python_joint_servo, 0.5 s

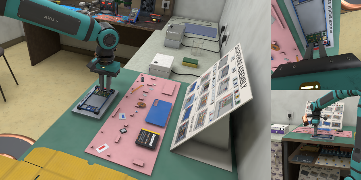R joints -43 -5 118 0 67 -48, 439 357 40, 0 0 -100, -100 -2 0, 18. Camera 749 -311 523, -21 81 -55, 95 31 9
arm.servo_j([-0.759, -0.083, 2.053, -0.003, 1.172, -0.830])
arm.gripper.move(0.018)

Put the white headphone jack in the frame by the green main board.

arm.servo_j([-0.755, 0.012, 1.940, -0.003, 1.187, -1.210])
arm.gripper.move(0.030)
